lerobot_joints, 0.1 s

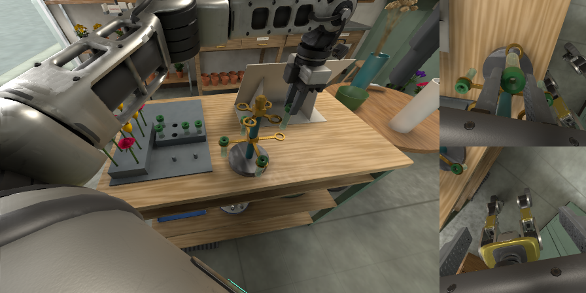R joints 144 30 -103 101 -42 97 -112, 327 -96 422, 0 0 -100, 0 -100 0, 110. L joints 102 11 -97 62 -78 92 -3, 540 55 228, 0 1 -100, -80 -60 -1, 28. Torso joints 472. Base. Head 30 48. Camera 108 39 483, 58 33 -74, 50 -87 0
{"right_j1.pos": 144.5, "right_j2.pos": 30.2, "right_j3.pos": -103.5, "right_j4.pos": 100.9, "right_j5.pos": -41.7, "right_j6.pos": 97.1, "right_j7.pos": -111.9, "right_grip.pos": 100, "left_j1.pos": 102.0, "left_j2.pos": 11.4, "left_j3.pos": -97.0, "left_j4.pos": 62.1, "left_j5.pos": -78.0, "left_j6.pos": 91.7, "left_j7.pos": -2.9, "left_grip.pos": 25, "t1.pos": 472.0, "forward.pos": 0.0, "left.pos": 0.0, "turn_left.pos": 0.0, "pan.pos": 30.0, "tilt.pos": 48.0}

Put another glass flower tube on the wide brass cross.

{"right_j1.pos": 144.5, "right_j2.pos": 30.2, "right_j3.pos": -103.5, "right_j4.pos": 101.0, "right_j5.pos": -41.7, "right_j6.pos": 97.1, "right_j7.pos": -111.8, "right_grip.pos": 100, "left_j1.pos": 100.5, "left_j2.pos": 11.7, "left_j3.pos": -97.5, "left_j4.pos": 63.2, "left_j5.pos": -78.7, "left_j6.pos": 90.1, "left_j7.pos": -2.1, "left_grip.pos": 0, "t1.pos": 472.1, "forward.pos": -0.1, "left.pos": 0.0, "turn_left.pos": 0.0, "pan.pos": 29.9, "tilt.pos": 48.0}
